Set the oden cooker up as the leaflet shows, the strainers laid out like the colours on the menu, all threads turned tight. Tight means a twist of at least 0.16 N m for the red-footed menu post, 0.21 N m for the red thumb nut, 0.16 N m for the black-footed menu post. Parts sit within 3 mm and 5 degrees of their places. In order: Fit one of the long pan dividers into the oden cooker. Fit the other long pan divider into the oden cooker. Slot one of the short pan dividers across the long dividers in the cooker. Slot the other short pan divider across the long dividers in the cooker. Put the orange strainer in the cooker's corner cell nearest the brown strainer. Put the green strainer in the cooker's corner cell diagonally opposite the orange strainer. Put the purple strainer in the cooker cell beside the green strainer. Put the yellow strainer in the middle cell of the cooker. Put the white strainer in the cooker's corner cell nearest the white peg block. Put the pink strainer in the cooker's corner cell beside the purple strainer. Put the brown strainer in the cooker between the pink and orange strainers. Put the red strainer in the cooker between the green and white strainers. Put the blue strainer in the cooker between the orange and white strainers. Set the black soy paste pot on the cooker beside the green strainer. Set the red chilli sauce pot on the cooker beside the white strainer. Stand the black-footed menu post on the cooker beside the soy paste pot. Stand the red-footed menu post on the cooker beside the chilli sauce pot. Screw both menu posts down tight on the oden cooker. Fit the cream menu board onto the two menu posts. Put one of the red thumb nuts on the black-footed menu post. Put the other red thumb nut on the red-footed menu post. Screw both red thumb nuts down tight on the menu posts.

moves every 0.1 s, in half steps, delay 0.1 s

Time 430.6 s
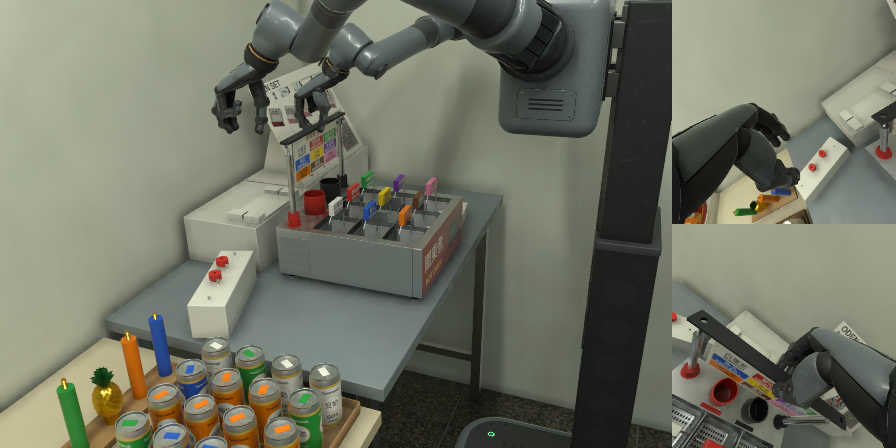C524 R477602628501600504411500545016t516530623i525563625m506563624r487542557e571550673 L448581564500600500591500460043t517483623i526423624m506423624r487460567e511505477

hold
hold
R502500498
R502502496500498498500
R500504498
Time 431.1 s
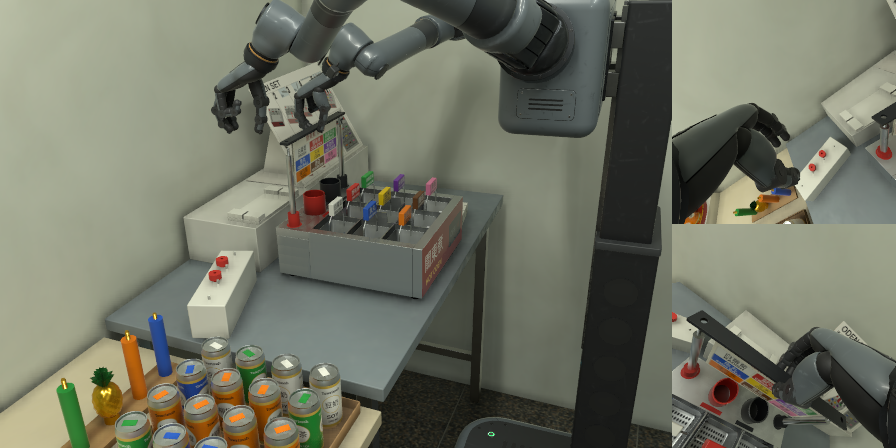C524 R478602628502600504410500544016t516530623i525563625m506563624r487542557e571550673 L447581564500600500591500460043t517483623i526423624m506423624r487460567e511505477

R500506500
R500510500
R500510500
R502510500
